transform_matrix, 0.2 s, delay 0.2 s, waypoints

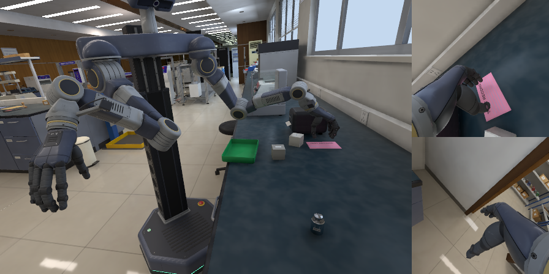R 400 -381 171, 0 0 -100, 88 -47 0, 96, tips 15 -12 123, 21 106 124, 4 106 125, -13 107 122, -28 104 102. L 474 564 50, 0 0 -100, -71 -71 0, 56, tips 15 -11 124, 21 -82 126, 4 -82 125, -12 -83 122, -27 -85 109. Camera 908 -315 417, -80 48 -36, 54 83 -10
right matrix: 0.469 0.883 0.001 0.400 0.883 -0.469 -0.005 -0.381 -0.004 0.003 -1.000 0.171; gripper: 0.096; thumb: 0.015 -0.012 0.123; index: 0.021 0.106 0.124; middle: 0.004 0.106 0.125; ring: -0.013 0.107 0.122; little: -0.028 0.104 0.102
left matrix: 0.708 -0.706 0.003 0.474 -0.706 -0.708 -0.001 0.564 0.003 -0.002 -1.000 0.050; gripper: 0.056; thumb: 0.015 -0.011 0.124; index: 0.021 -0.082 0.126; middle: 0.004 -0.082 0.125; ring: -0.012 -0.083 0.122; little: -0.027 -0.085 0.109

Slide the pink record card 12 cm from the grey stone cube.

right matrix: 0.464 0.886 0.005 0.400 0.886 -0.464 -0.002 -0.381 0.001 0.005 -1.000 0.170
left matrix: 0.698 -0.716 0.003 0.475 -0.716 -0.698 -0.003 0.564 0.005 0.000 -1.000 0.025; middle: 0.004 -0.083 0.125
